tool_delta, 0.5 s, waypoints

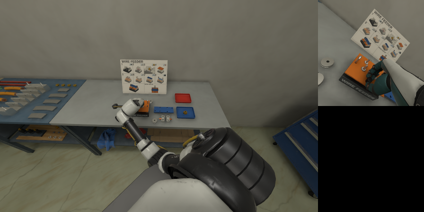R -158 589 517, 0 98 19, 3 -19 98, 10, tips 15 34 124, 24 59 126, 6 59 125, -10 40 65, -21 39 58. Base. Head -43 47. Camera 675, 0 73 68, 100 0 0

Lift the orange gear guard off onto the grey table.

R500506471500500499490t502516495i498491496m500493497r500500494l501501495 B499500500
